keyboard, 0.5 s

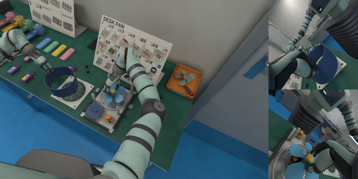R -80 656 418, -1 100 0, -78 0 -62, 32, tips 13 17 104, 18 62 106, 3 62 105. L -412 626 504, 25 96 -13, -85 28 45, 0, tips 12 -33 104, 18 -41 105, 4 -43 105. Base. Camera 738, 4 84 55, 100 -4 0

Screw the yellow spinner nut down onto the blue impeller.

R> a1 w1 q58 L> a1
